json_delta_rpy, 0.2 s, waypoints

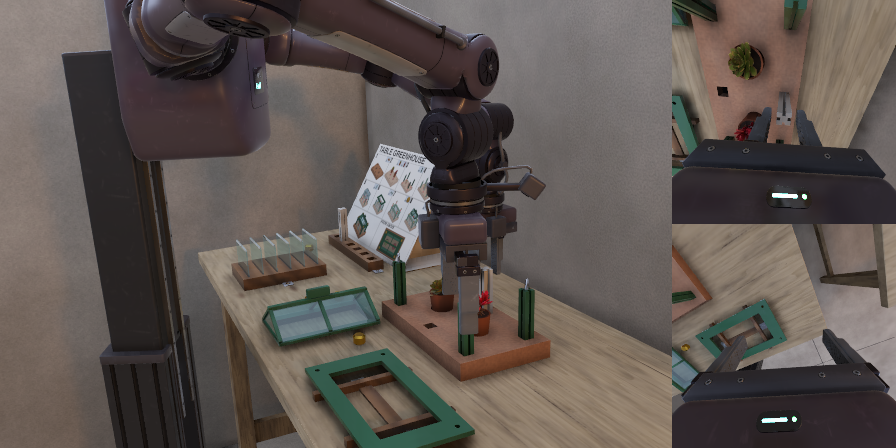R 408 -297 1081, 0 0 -100, 4 -100 0, 110. L 520 135 964, 0 0 -100, 92 40 0, 36. Base. Camera 308 -1023 1391, -6 96 -27, 100 4 -7

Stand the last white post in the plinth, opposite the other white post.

{"right": {"position": {"x": -0.3, "y": 0.1, "z": 0.1}, "rotation": {"roll": 0.0, "pitch": -0.1, "yaw": 0.0}}, "left": {"position": {"x": -5.8, "y": 12.8, "z": 33.4}, "rotation": {"roll": 0.0, "pitch": 0.1, "yaw": 0.1}}, "base": {"forward": 0.1, "left": -0.1, "turn_left": 0.0}}
